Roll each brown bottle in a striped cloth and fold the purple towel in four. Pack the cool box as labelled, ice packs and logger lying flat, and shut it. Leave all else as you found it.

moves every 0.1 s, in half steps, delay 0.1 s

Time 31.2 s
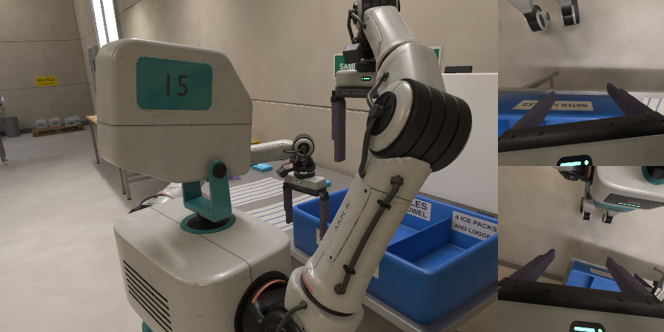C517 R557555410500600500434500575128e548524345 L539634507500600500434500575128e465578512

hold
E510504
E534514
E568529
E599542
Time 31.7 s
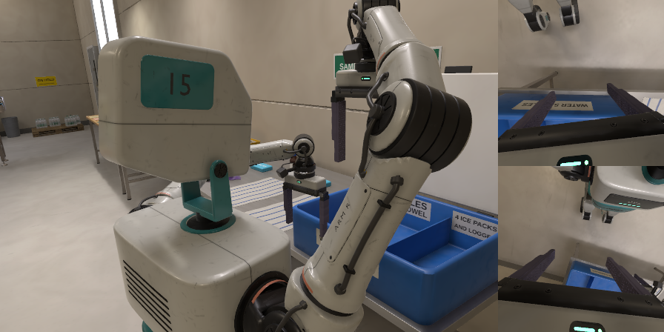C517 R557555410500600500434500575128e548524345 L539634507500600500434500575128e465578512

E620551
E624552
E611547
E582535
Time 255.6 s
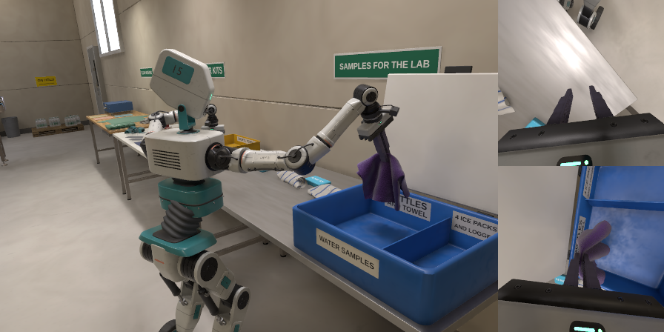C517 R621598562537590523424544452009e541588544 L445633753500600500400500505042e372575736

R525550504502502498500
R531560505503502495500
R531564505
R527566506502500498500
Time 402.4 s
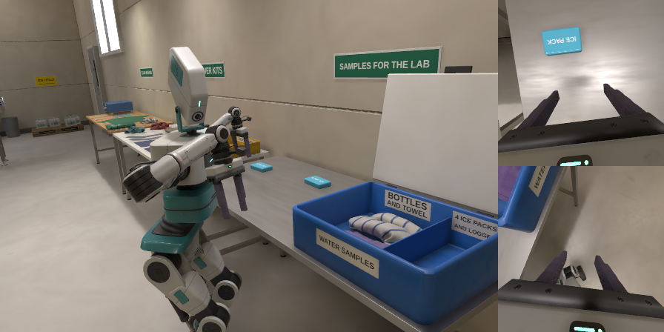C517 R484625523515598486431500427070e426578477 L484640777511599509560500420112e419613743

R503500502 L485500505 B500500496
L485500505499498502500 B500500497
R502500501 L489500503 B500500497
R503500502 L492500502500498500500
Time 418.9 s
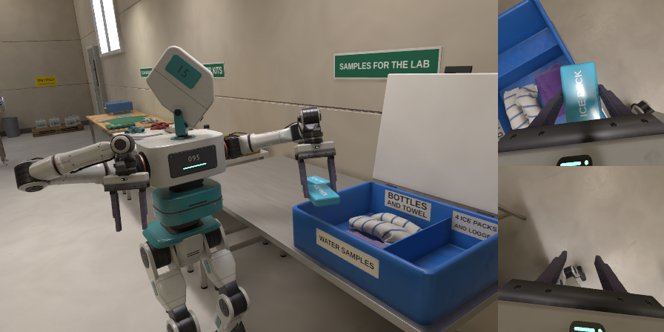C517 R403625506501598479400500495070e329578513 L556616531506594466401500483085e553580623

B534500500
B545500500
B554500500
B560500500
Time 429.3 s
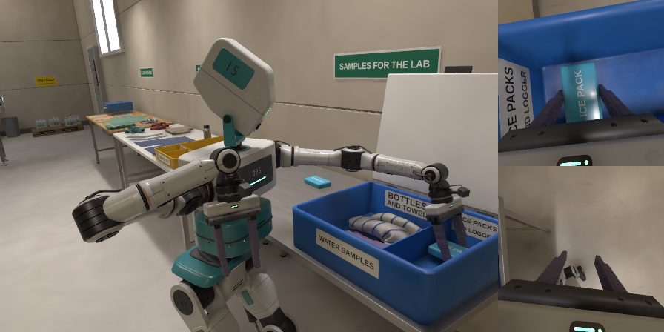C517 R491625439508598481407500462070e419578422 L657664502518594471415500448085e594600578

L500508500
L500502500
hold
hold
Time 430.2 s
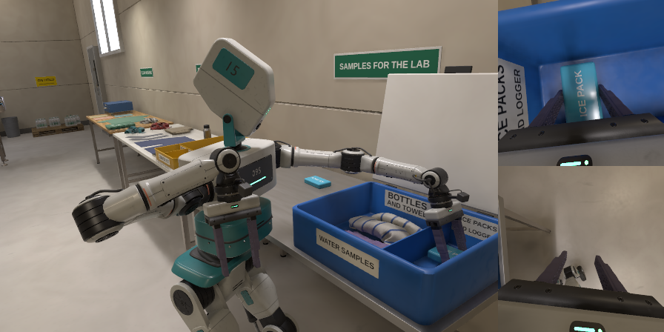C517 R491625439508598481407500462070e419578422 L657667502518594471415500448085e594602577

hold
L500500500500500500517
hold
hold
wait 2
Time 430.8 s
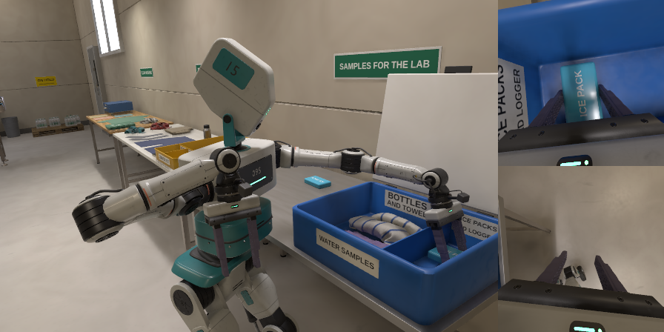C517 R491625439508598481407500462070e419578422 L657668502518594471415500448090e594602577

hold
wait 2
L499486502500500500510
L497468505
L494446508500498500500
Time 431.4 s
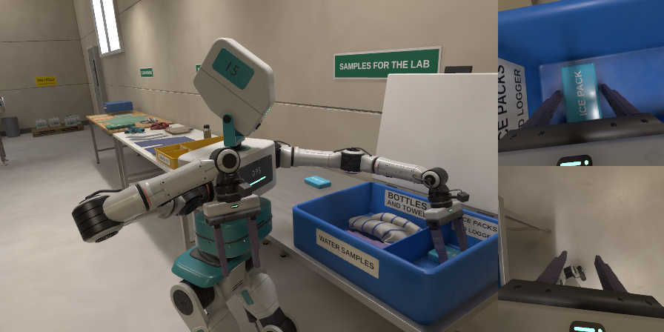C517 R491625439508598481407500462070e419578422 L657666502518594471415500448102e594601578

L490434514500496500500
L487426519500492500500
L485422526500490500500
L481420533500486500500
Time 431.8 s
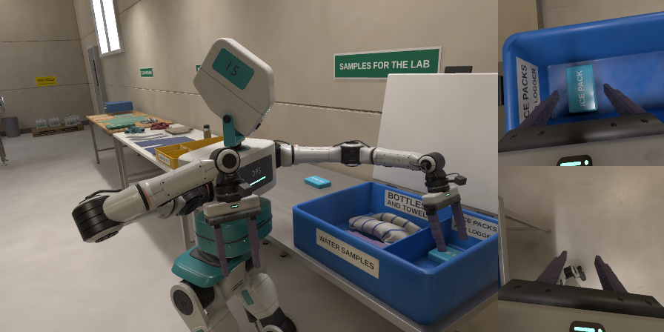C517 R491625439508598481407500462070e419578422 L655653505519594471417500445112e595595583

L477424541501482502500
L472432551501478502500
L468440558500476500500
L465454569500474500500
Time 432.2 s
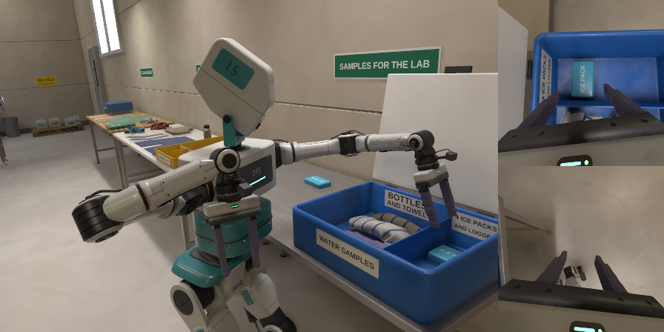C517 R491625439508598481407500462070e419578422 L650636514523594474425500434112e595588594

L461468579501472502500
L457480586501468502500e482490577
L457488593501466502500e477496580
L456494595501466502500e472498578
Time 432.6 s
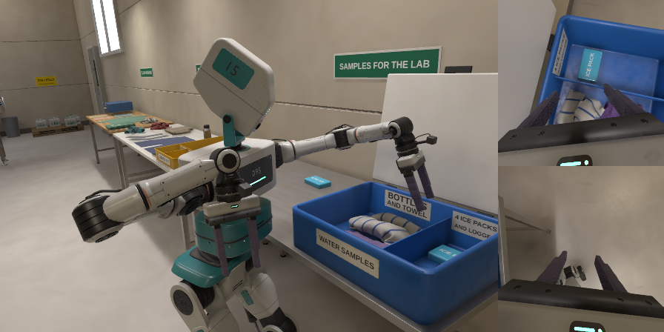C517 R491625439508598481407500462070e419578422 L642628531529594479441500419112e592586611

L454496596501466502500
L455496598501466504500
L455494598501466504500
L455496598501466502500
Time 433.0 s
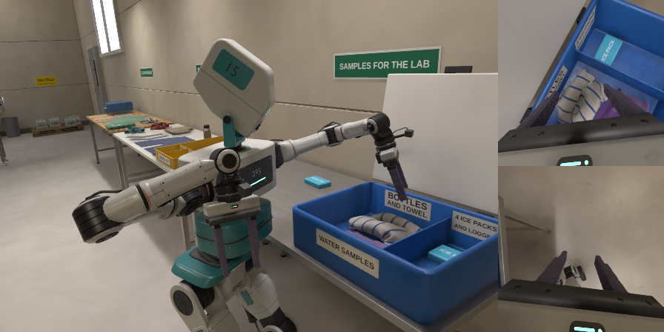C517 R491625439508598481407500462070e419578422 L632626552533594487464500407112e585586628

L455498598502466501500
L454498596502464501500
L456500595501464502500
L456500595501464502500
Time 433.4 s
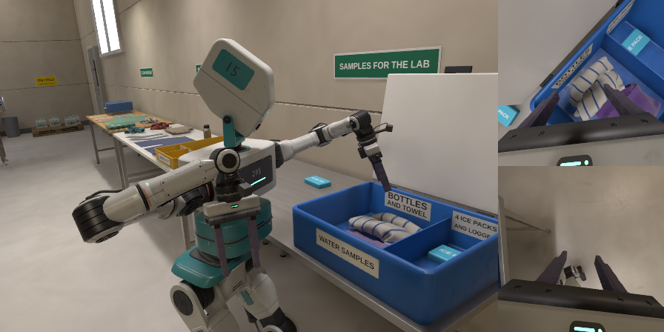C517 R491625439508598481407500462070e419578422 L622625573535594496489500401112e576589642

L453502594501464502500
L455502591501462502500
L455502593501462502500
L455504593501462502500
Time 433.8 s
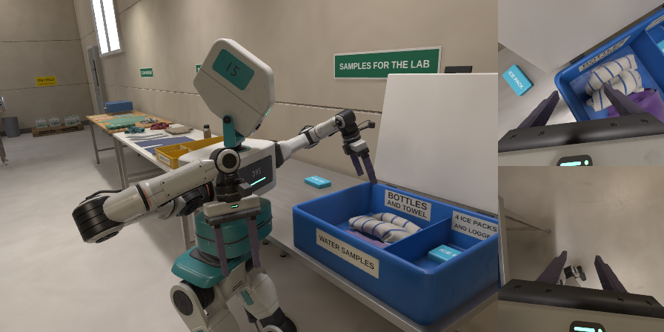C517 R491625439508598481407500462070e419578422 L613626594535594505517499401112e563594653

L455504593501464502500
L459506592501464502500e428508532
L463510591501462502500e421492530
L467514592502462501500e413476529
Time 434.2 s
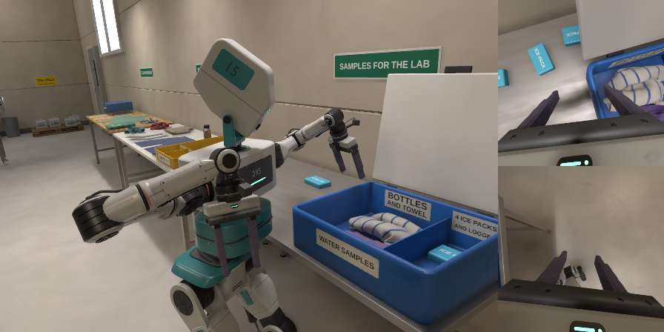C517 R491625439508598481407500462070e419578422 L603626614531594514544499410112e548597662

Re501496502 L472516592502462501500e408464522
L478520592501462502500e409452516
L484522593500462500500e416448507
L488524591502464499500e433452500
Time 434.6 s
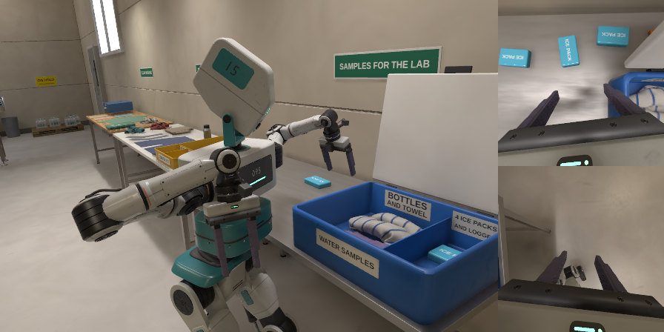C517 R491625439508598481407500462070e419578422 L597630635525594523568500427112e528590667

L490528591502464499500
L492528590500462500500
L490528589500462500500
L490528589502464499500
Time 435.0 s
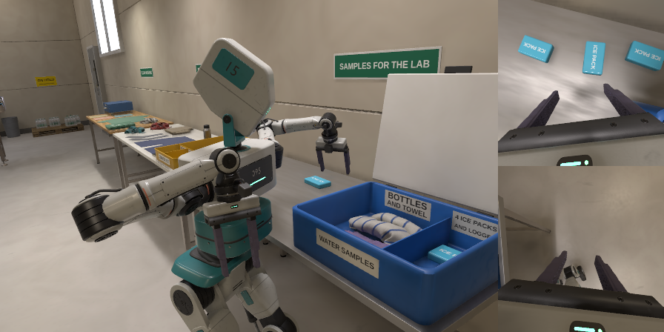C517 R491625439508598481407500462070e419578422 L595636655517594529586500449112e516584667

L490528589502464499500
L489528587502462499500e496506501
L488528585500462500500
L489528581500464500500
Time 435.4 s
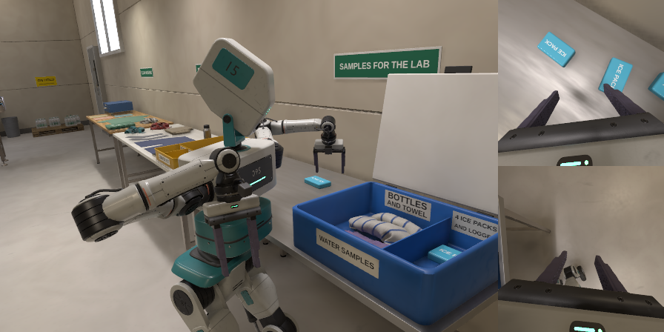C517 R491625439508598481407500462070e419577422 L593642674508594533597500475112e514583667

L489528579502464499500
L490526576502464499500
L489526572502464499500
L488528571502462499500e523510501
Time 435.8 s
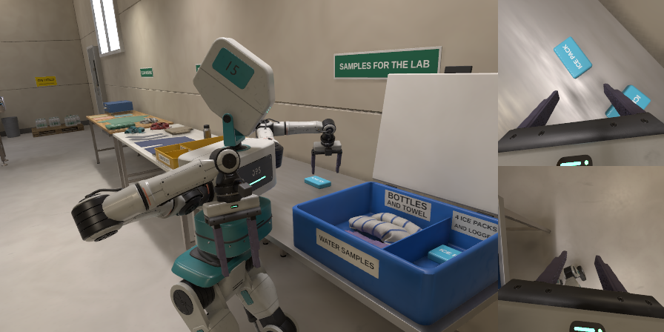C517 R491625439508598481407500462070e419577422 L590648692499594534600500503112e516584667

L488528571502462499500e530514501
L490526570500464500500e534514500
L490526568502466499500e535512500
L490522557502470499500e529512498
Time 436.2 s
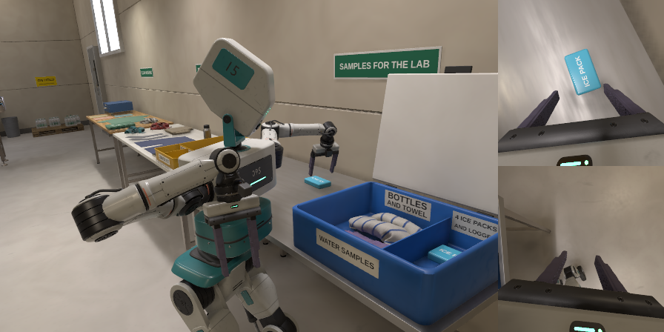C517 R491625439508598481407500462070e419578422 L588655708489594532595501531112e523586667

L494516542502478499500
L496510526502486499500
L498506513502492499500
L500502506
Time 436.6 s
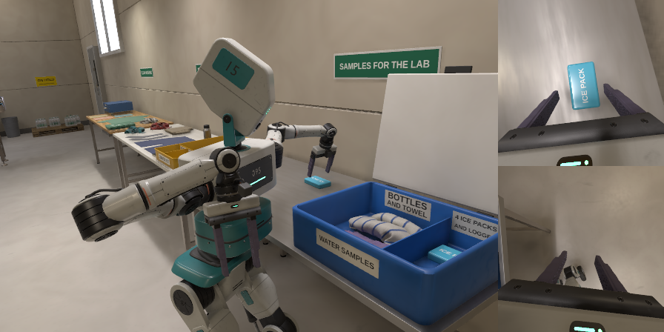C517 R491625439508598481407500462070e419578422 L586659717483594530588500548112e529588667

hold
hold
hold
L499510502
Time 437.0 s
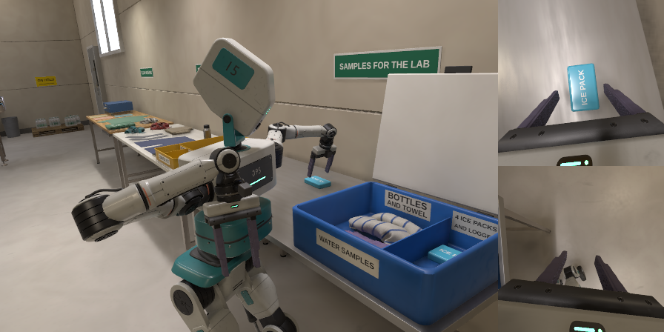C517 R491625439508598481407500462070e419578422 L586659718483594530587500549112e529589667

L500522506500502500500
L500534508
L499540511500504500500
L497540511
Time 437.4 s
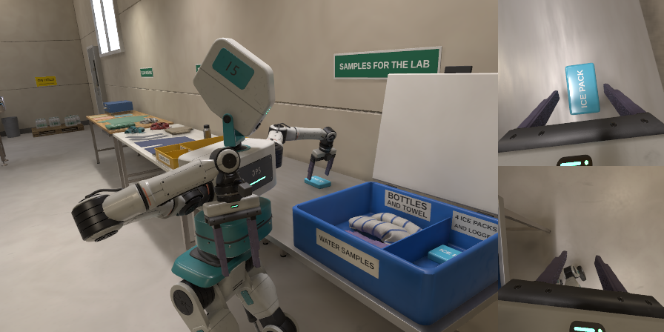C517 R491625439508598481407500462070e419578422 L586664719483594530588500548112e530590667

L497536509
L496528507
L498520507
L499512504
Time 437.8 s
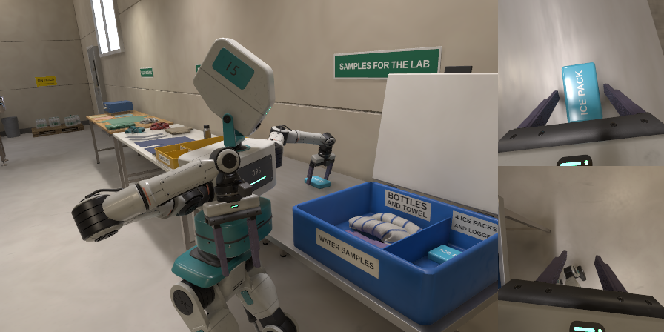C517 R491625439508598481407500462070e419578422 L585672722484594531588500547112e531592667

L501506502
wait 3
L500500500500500500492
hold
hold
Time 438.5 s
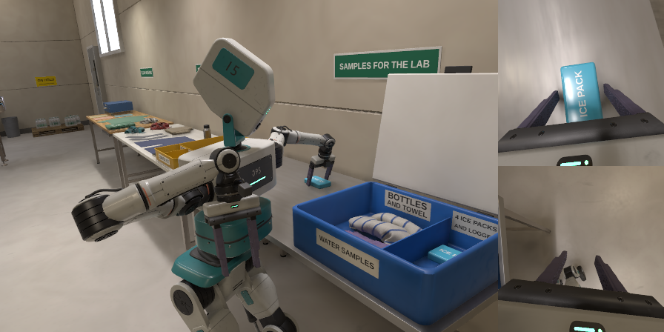C517 R491625439508598481407500462070e419578422 L585673722484594531588500547112e532592667

hold
L500500500500500500492
hold
L500500500500500500492
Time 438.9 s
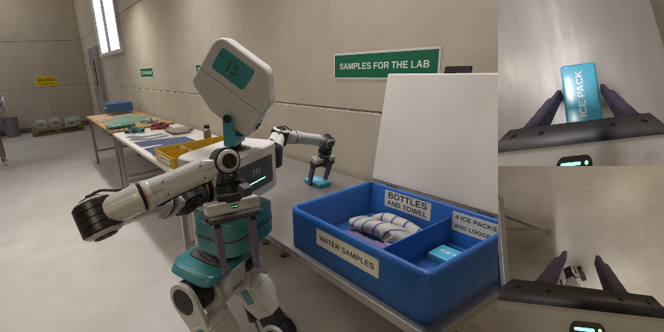C517 R491625439508598481407500462070e419577422 L585673722484594531588500547096e532592667

hold
L500500500500500500492
hold
hold
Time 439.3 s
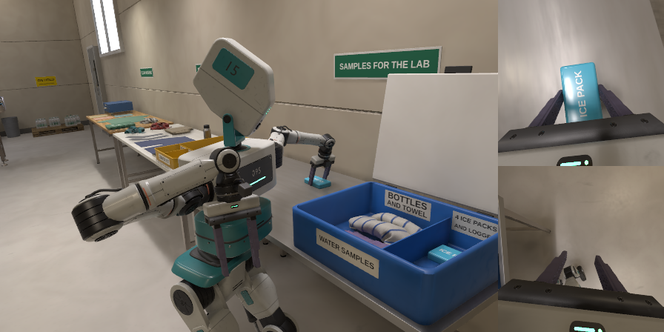C517 R491625439508598481407500462070e419577422 L585673722484594531588500547085e532592667

hold
L498500501500500500492
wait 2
L500500500
L499498498
L500486494500502500500
L501470489500504500500e486494502
L502452479500508500500e476492503
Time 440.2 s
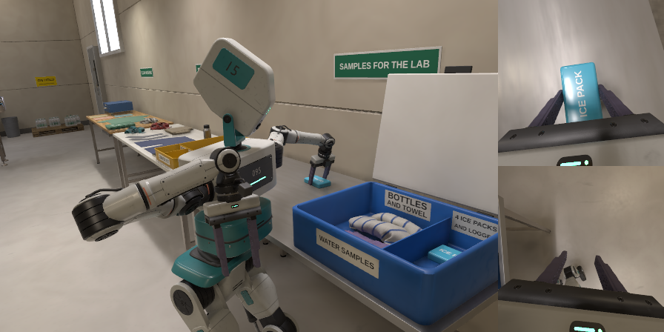C517 R491625439508598481407500462070e419578422 L585671721484594531589500546085e531592667

L503440468500512500500e470482503
L504438459500516500500
L504442451498520501500
L505446440498524501500
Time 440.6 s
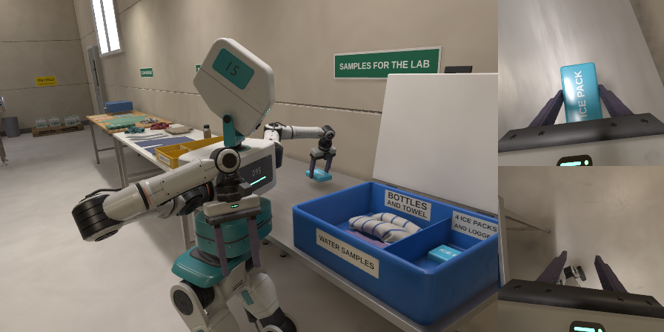C517 R491625439508598481407500462070e419577422 L586659714488594532593500537085e525588667

L506448431500530500500
L507450427500534500500
L506452423498534501500e472490498
L506454419498536501500e472496498
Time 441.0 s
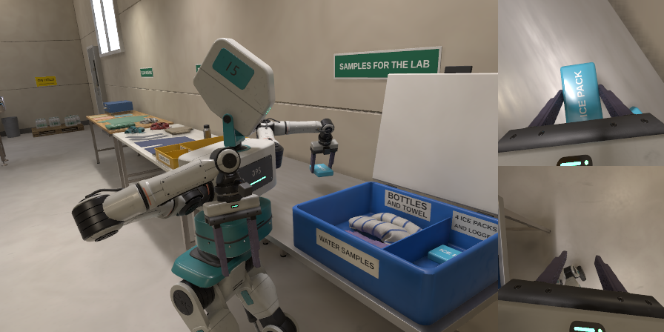C517 R491625439508598481407500462070e419577422 L587648699496594535599500514085e516583667

L508458416498538501500
L507460414498538501500
L505464415498536501500
L505468415500536500500
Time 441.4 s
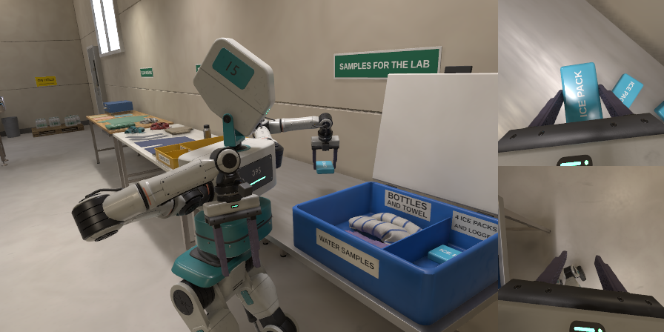C517 R491625439508598481407500462070e419577422 L588639680505594534599500486085e511582666

L507470412500538500500e500504500
L506472410498538501500e507510502
L506474410498538501500
L505474413498538501500
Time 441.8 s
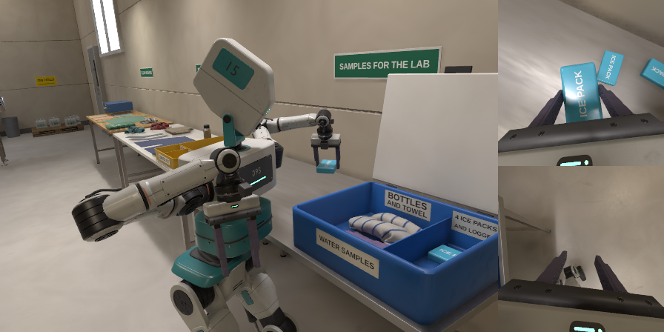C517 R491625439508598481407500462070e419577422 L589632661514594532591500459085e510582666

L506474410498538501500
L508476410498536501500
L510478409498536501500e533482498
L514480410498538501500e538472495
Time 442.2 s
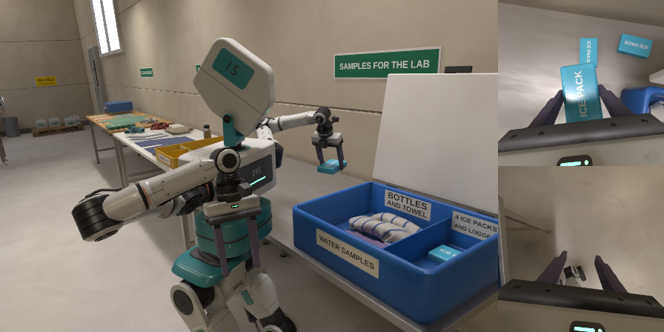C517 R491625439508598481407500462070e419577422 L590627642522594526576500435085e515582667

L518484409500538500500e544472495
L524488407500538500500e559482494
L528492408498538501500
L534494408498538501500
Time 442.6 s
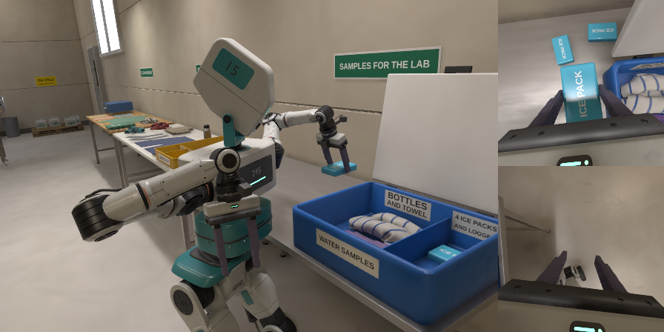C517 R491625439508598481407500462070e419577422 L594624622529594519554501416085e525576665

L537494409498536501500
L537496409500536500500
L536496407499538498500
L536496407498538499500
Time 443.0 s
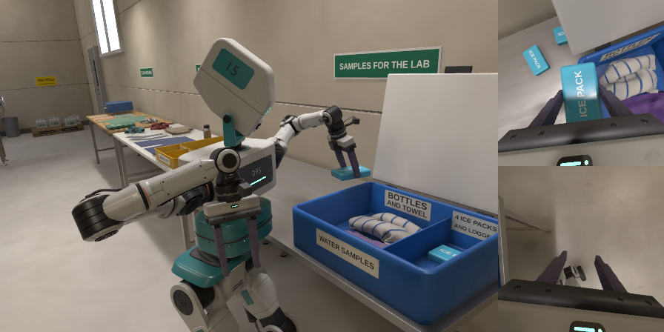C517 R491625439508598481407500462070e419578422 L602623602532594511529501404085e546580661

L536498407498536501500
L534498408500536500500e609576427
L531498405499536498500e592562419
L526496402499536498500e573536423
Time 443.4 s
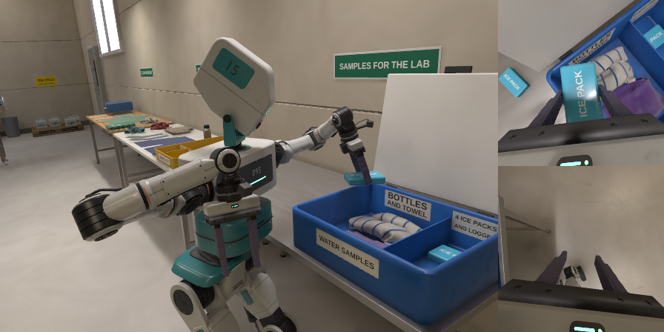C517 R491625439508598481407500462070e419577422 L610623582533594500501500400085e570594648

L523496399499534498500e562518422
L520498395499534498500e550500430
L516500395498534501500e541486435
L514500395498532501500e534476441
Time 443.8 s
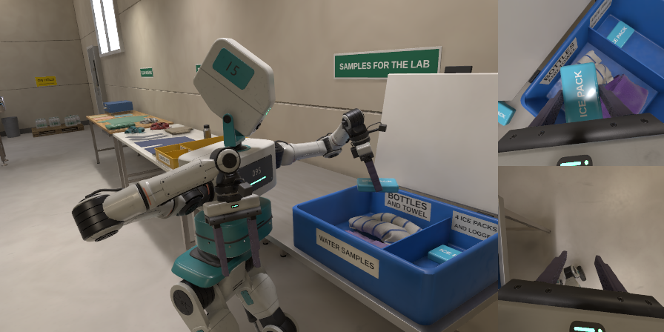C517 R491625439508598481407500462070e419577422 L615623559533594492475501403085e584599630

L514500395498532499500e530470441
Re500498500 L514500395498532499500e525474438
L511500394498532499500e524482428
L511502394498532499500
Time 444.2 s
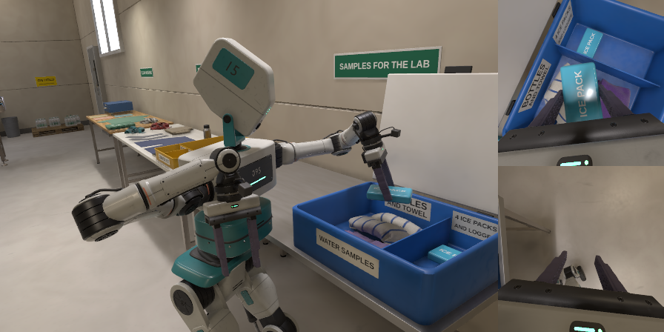C517 R491625439508598481407500462070e419577422 L618623537530594484452501412085e591594616

L511500394498532501500
L511502394498530501500
L511504394498530499500
L511508398498530499500
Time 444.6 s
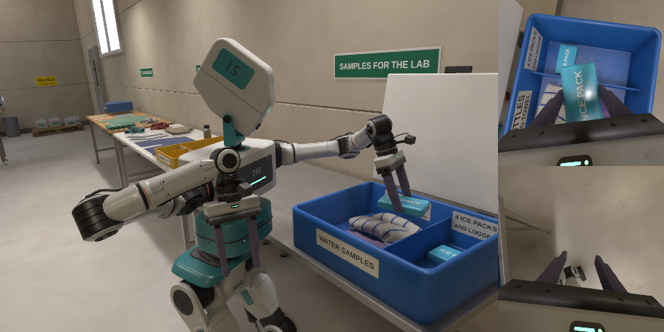C517 R491625439508598481407500462070e419578422 L620624513525594478433501426085e595593598

L509514401498528499500
L508526403498524499500
L505534408498520501500
L504534425498516501500
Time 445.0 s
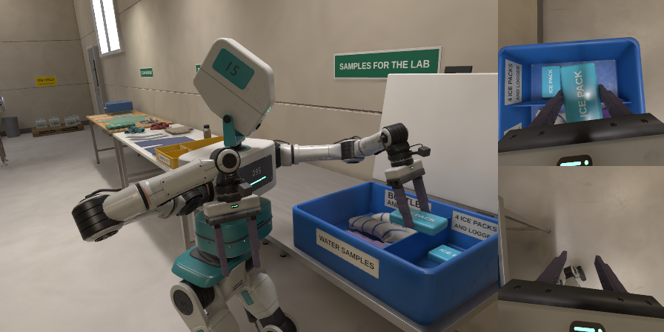C517 R491625439508598481407500462070e419577422 L622629492520594473419501441085e595593580

L503528447498510499500
L501520468498506499500
L501512483
L500506494
